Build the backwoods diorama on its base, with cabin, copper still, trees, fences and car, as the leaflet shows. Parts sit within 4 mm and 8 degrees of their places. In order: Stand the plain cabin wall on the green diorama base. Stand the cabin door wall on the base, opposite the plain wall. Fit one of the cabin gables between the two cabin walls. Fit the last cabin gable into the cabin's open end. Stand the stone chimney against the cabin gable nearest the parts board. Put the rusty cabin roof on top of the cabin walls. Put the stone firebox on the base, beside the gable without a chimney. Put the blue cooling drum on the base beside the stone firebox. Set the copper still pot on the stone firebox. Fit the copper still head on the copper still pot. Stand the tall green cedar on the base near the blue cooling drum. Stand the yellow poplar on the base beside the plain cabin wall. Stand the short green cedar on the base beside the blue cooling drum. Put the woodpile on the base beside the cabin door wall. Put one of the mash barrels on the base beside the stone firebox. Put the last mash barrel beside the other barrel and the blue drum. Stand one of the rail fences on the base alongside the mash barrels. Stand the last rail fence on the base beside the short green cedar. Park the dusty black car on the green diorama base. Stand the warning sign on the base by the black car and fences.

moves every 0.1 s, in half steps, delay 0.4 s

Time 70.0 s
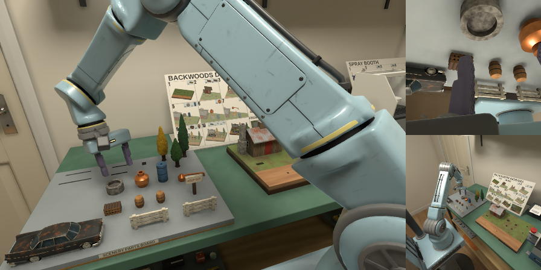C523 R436576363516598485566500575055e492481341

hold
hold
R502506500
R502516502
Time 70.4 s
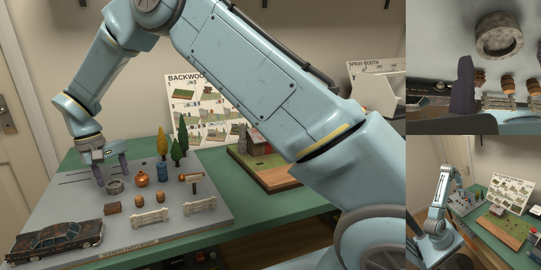C523 R434581362515598485568500574055e488486342

R502526502
R502532502
R502524502
R502510502
hold
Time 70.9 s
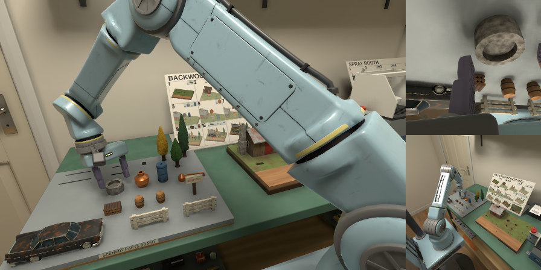C523 R434583363515598485568500574055e488486343

hold
R500500500500500500486
hold
hold
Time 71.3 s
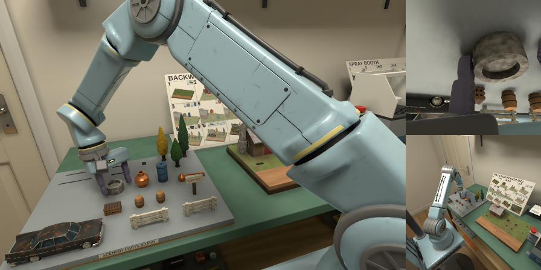C523 R435587363515598485568500574055e487489344

hold
R500500500500500500495
hold
hold
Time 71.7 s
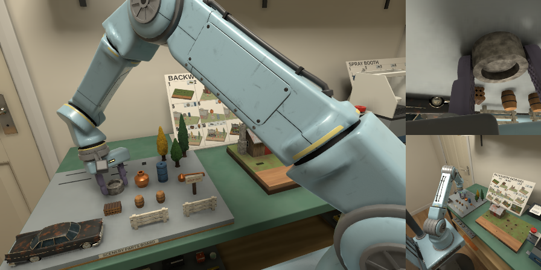C523 R435587363515598485568500574043e487489344

hold
R500484500
R502464500
R513440507500502500500
R528424514500504500500
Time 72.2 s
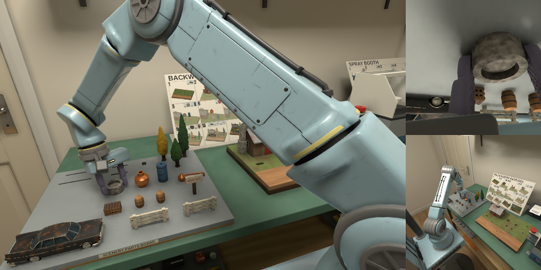C523 R435587363515598485568500574043e487489344

R551422522500510500500
R568432528500514498500
R584450537498518498500
R593466543498520500500
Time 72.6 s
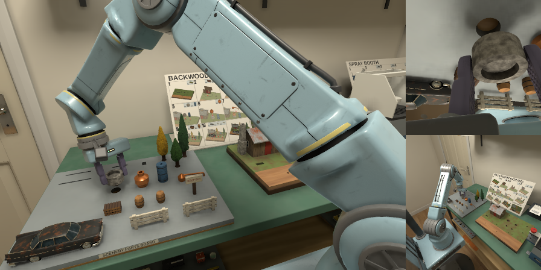C523 R436578364515598485568500573043e490485343

R595476544500522500500
R597476544500522500500
R597476544500522500500
R597478546500522498500
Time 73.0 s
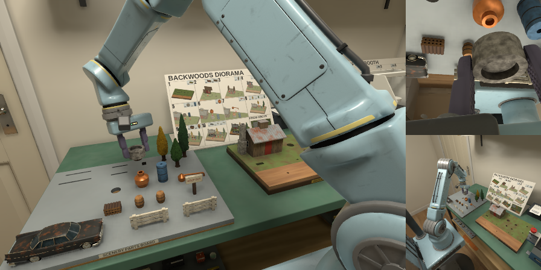C523 R452565371514598483576500564043e502473341

R597476544500522498500
R595476544500520500500
R597478544500520500500
R599476546500522500500
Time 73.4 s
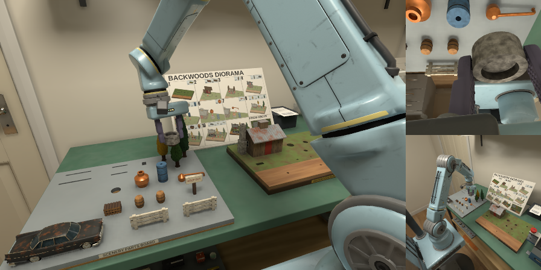C523 R474559381510598481586501550043e516466341

R595476544500522500500
R597476544500522498500
R597480544500520498500
R595484544500520500500
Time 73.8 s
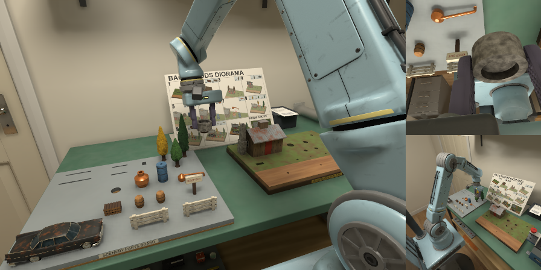C523 R495554391507598480593501536043e527462341

R597490544500522500500
R599496546500522500500
R601500547500522500500
R599502546500522500500
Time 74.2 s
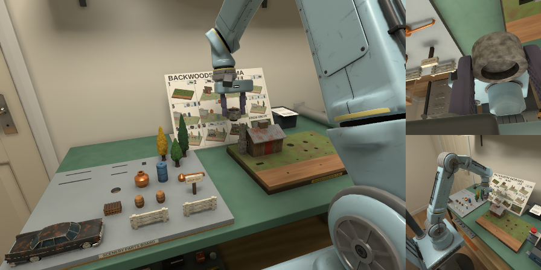C523 R517549401504598479598500520043e536461342

R599508544500522498500
R595518544500522498500
R589534542500520500500e544534544
R582552539500518500500
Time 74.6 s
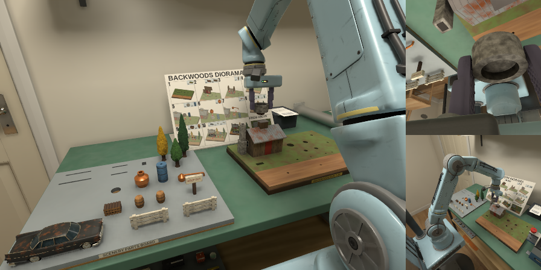C523 R539548411500598479600501503043e544463347

R564570529500514500500
R541582518502510500500
R522588511
R511586504
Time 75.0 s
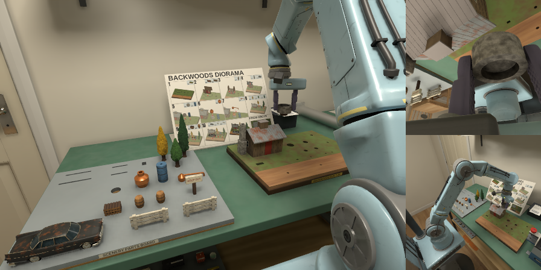C523 R559554421497598479599500487043e552469356

R504570503
R502546500
R500522500
hold
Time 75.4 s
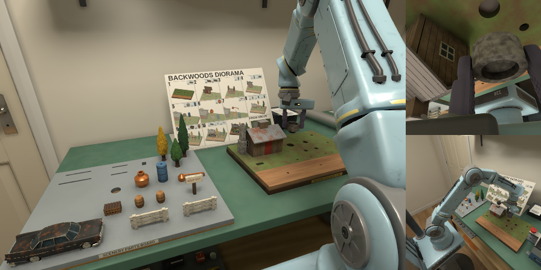C523 R567572424496598479598500481043e558478365

hold
hold
R500504500
R500508500
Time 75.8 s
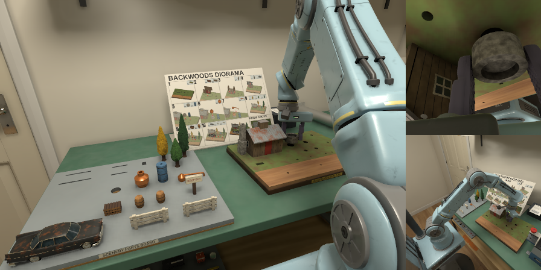C523 R568581425496598479598500481043e559483370

R500510500
R500506500
R500504500
R500504500
R500508500
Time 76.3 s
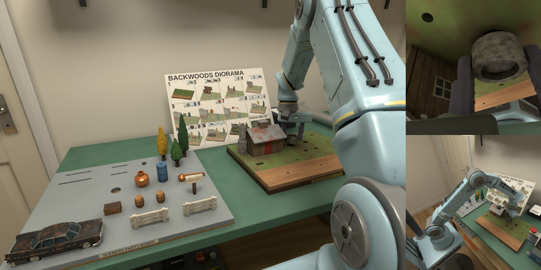C523 R568582425496598480598500481043e559483370

R500510500
R500510500
R500506500
hold
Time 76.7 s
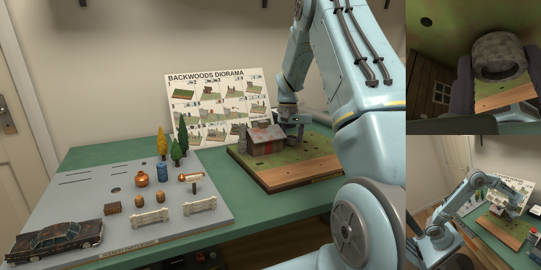C523 R568583425496598479598500481043e559484370

hold
R500502500500500500510
R500502500500500500508
hold
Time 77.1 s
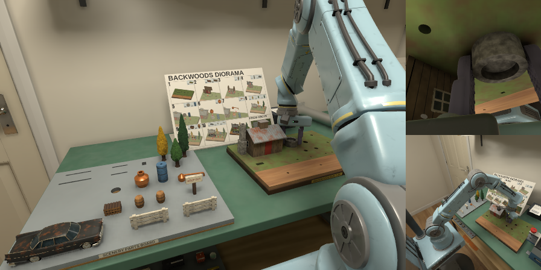C523 R568585425496598479598500481043e559485371

hold
R500498500
R498496502
R496484501
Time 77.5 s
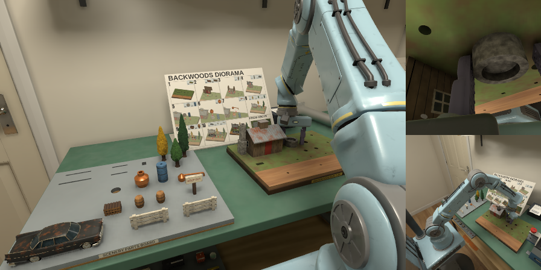C523 R568585425496598479598500481051e559485371

R496470501
R498450500
R498428498
R493412496500500500488
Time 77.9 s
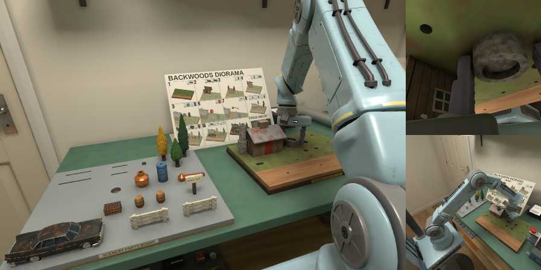C523 R567584425496598479598500481051e559485371

R485408495
R470418488
R449432478
R427450467
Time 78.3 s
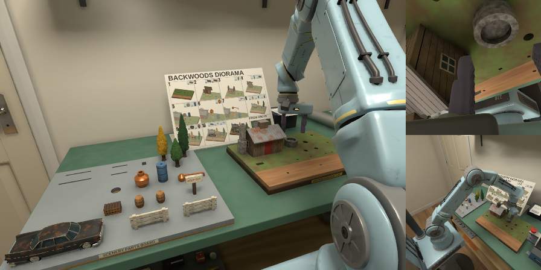C523 R567571425496598480598500481051e558480367

R414472462498502500500
R406486459
R402494458
R402500458
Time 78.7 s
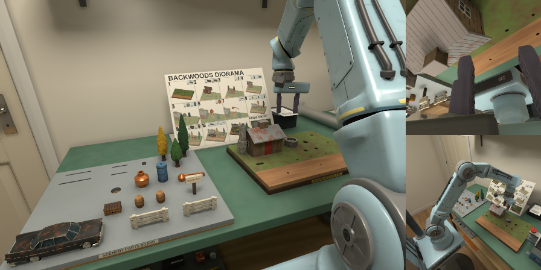C523 R558554421496598480598500481039e554471358

R402502458
R403506456
R405514457
R402520458
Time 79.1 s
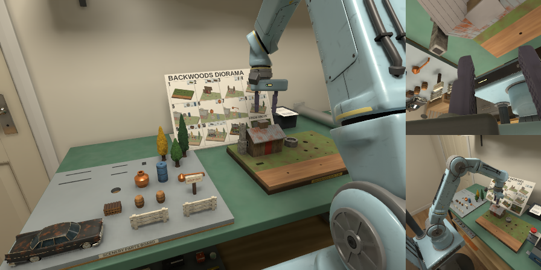C523 R537551412496598479598500480039e545465350

R406522461500502500500
R404524458
R404526458
R406526459
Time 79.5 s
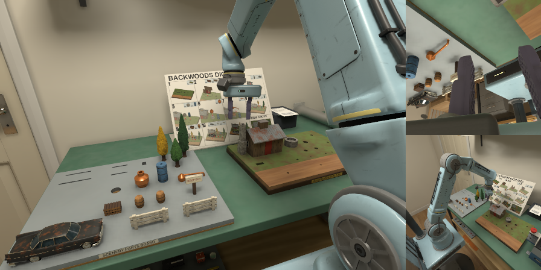C523 R516554402496598479598500480039e537462345

R406524459
R404524458
R406526459
R412532462
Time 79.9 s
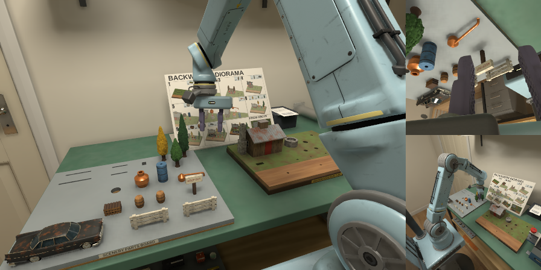C523 R495559393496598479598499479039e528463343

R421536466500502502500
R440538474
R466534485
R485524493
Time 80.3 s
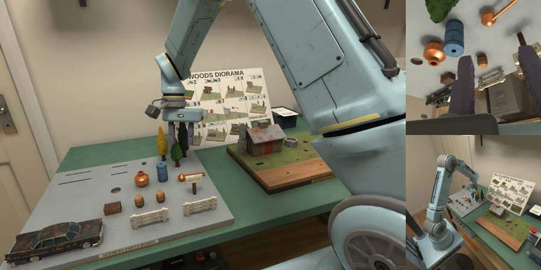C523 R475565384496598479598499479039e517466342

hold
hold
hold
hold
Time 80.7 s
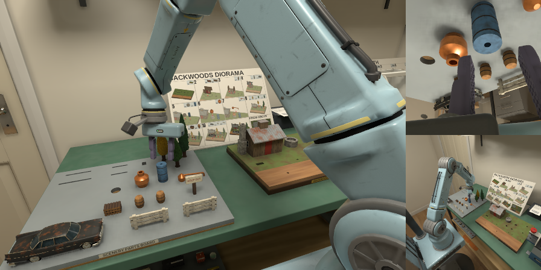C523 R464573379496598479598500478039e509470343

R500508500
R500518500
R502530500
R504536499
R504528499
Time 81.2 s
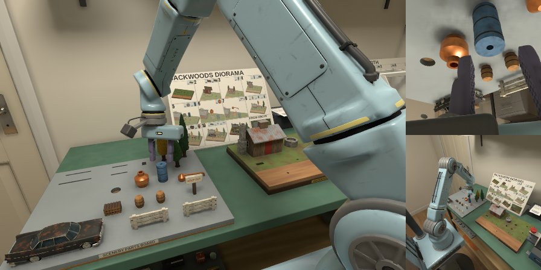C523 R463573379495598479598500478039e508471343

R502514500
hold
hold
R500500500500500500486
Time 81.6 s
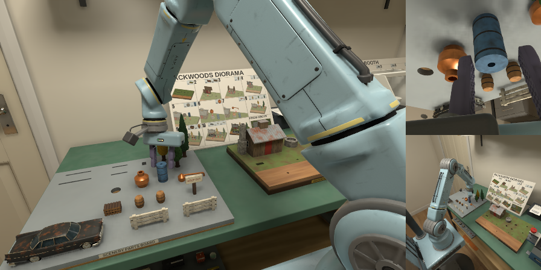C523 R464579379495598479598500478039e507473346

hold
hold
hold
R500500500500500500496
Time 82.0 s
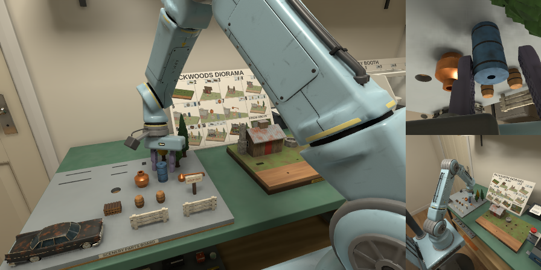C523 R464581379495598479598500478039e506474346

hold
hold
R500484500
R504466501
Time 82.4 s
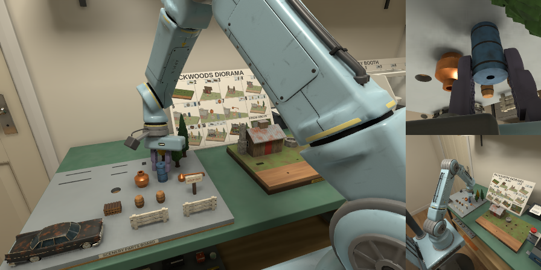C523 R464581379495598479598500478027e506474346

R521446508
R541436518
R564436527
R577444532
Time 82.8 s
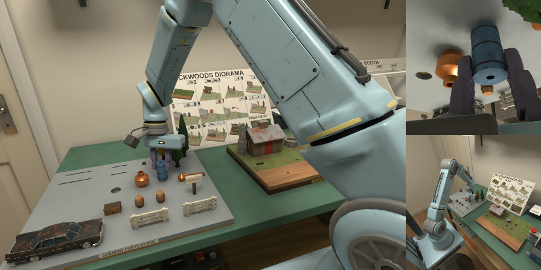C523 R464579379495598479598500478027e507474346

R587452536
R593456537
R592458539
R594458539500498498500
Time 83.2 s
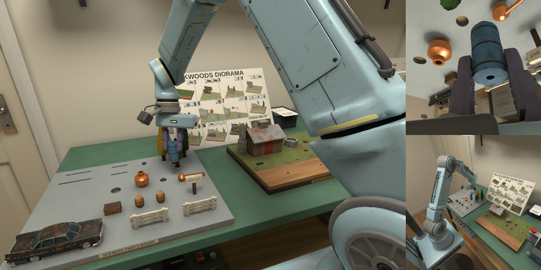C523 R475566383495598479598500478027e515467342

R591460536
R592458539
R592458539
R592460539
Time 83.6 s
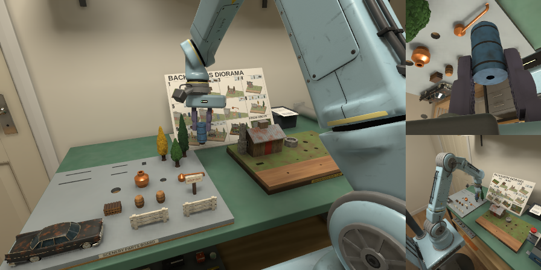C523 R495556392495598479598500479027e526462341

R592466539
R596476542
R598490540
R598498540500498500500
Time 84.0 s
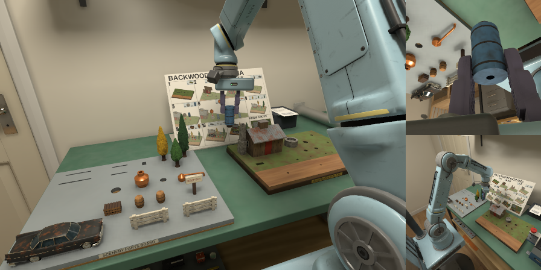C523 R515546400496598479598500479027e535460340

R598502540
R598508542
R596522540
R592538539
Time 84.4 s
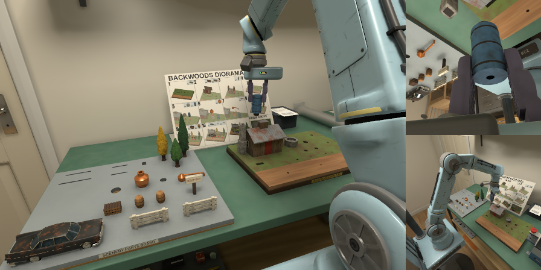C523 R536542409496598479598500480027e543460344

R589552536
R581562534500500500500
R577568532
R573570531
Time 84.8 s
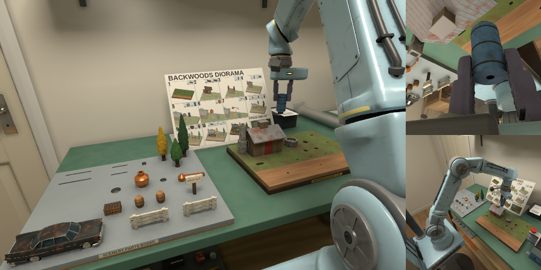C523 R558545418496598479598500480027e551465352

R564572527
R549570520
R528556512
R515540507
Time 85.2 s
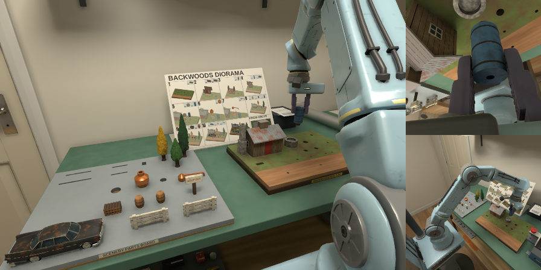C523 R576559426495598478598500480027e560475362

R504520503
R500506500
hold
R500500500500498500500
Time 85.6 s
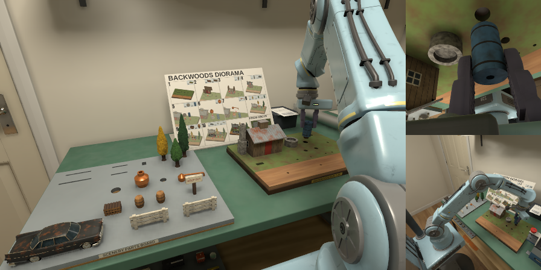C523 R585573429495598479598501480027e566485370

hold
hold
R500504500
R500508502
